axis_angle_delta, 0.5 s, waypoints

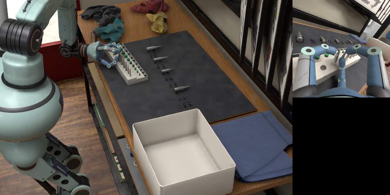R 382 202 87, 81 -59 3, -58 -80 -13, 25, tips 0 -22 133, 18 11 133, -14 11 130. Base. Camera -42 -1422 1151, 25 74 -62, 94 -34 -3

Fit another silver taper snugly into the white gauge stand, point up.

position: -0.4 0.1 1.4; rotation: -0.39 -0.84 0.38 1.0; gripper: 3.4; thumb: 0.0 -0.1 -0.1; index: 0.0 0.0 0.0; middle: -1.5 0.0 0.5
base: 0.0 -0.1 0.0
